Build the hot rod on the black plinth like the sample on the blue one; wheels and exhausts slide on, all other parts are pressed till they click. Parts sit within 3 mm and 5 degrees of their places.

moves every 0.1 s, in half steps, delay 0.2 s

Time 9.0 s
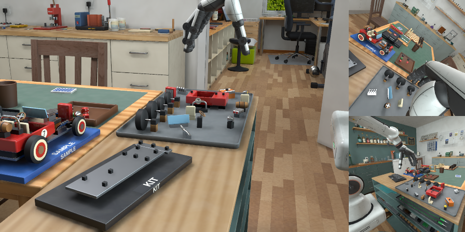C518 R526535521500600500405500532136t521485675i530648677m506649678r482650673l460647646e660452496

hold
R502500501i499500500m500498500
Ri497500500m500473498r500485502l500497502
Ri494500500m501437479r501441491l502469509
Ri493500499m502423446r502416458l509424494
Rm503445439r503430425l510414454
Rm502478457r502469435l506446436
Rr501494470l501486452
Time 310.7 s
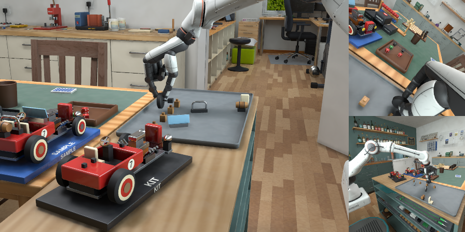C518 R486577565500600500403500526001t521548676i523580678m509562595r486558585l470558576e580490480

Rm500501496r500501497l500501497
hold
hold
R502490490502506501500m500501498r499502499
R503482482503514503500
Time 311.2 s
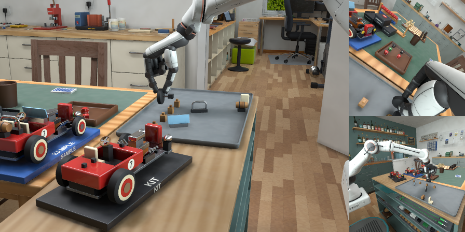C518 R486575565500600500403500525002t521548676i523580678m509563591r486559581l469559573e581490480

R505478467506526507500
R507482455509534510500
R508482449508536512500
R509486452506536511500
R507490455507534509500
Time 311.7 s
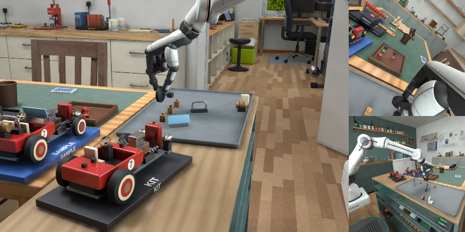C518 R487571557493600506413491548002t521548676i523580678m509564589r485560580l469559572e587476467

R504492463505526509500
R504490474502518505500
R504494480500516504500
R504494480500516504500
R505494478500516504500
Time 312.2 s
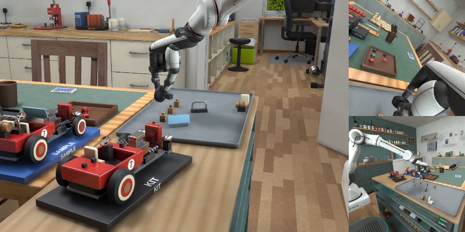C518 R487568548487598512428482567002t521548676i523580678m509564589r485560580l469559572e591469456

R505492478500518504500
R503492475499518504500
R504492474499520504500
R503490471497524503500
R503490471497526503500
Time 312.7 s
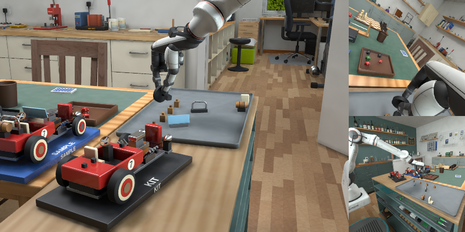C518 R488567542484598514441480578002t521548676i523580678m509564589r485560580l469559572e593467450

R505488465497528503500
R506486453494538504500
R506484442491548507500
R506484438491552507500
R508484437491554505500
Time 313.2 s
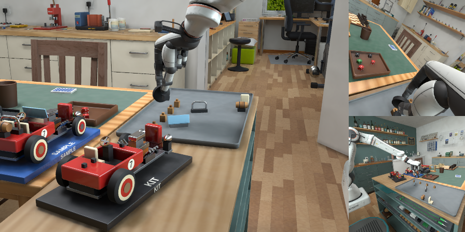C518 R489564531483598514471482594002t521548676i523580678m509564589r485560580l469559572e594465443

R506484436490554504500
R506486436488552504500
R506488436488552504500
R506488436488552504500
R506488436488550504500
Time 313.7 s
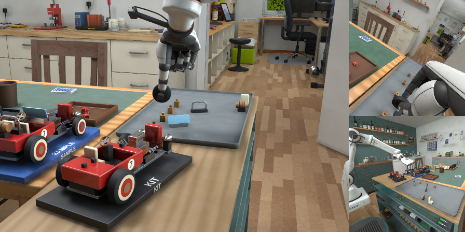C518 R490560514483598514521490597002t521548676i523580678m509564589r485560580l469559572e590465438

R507488434487552506500
R507490434485552505500
R505490435485552505500
R506492438486552503500
R506492436486552503500
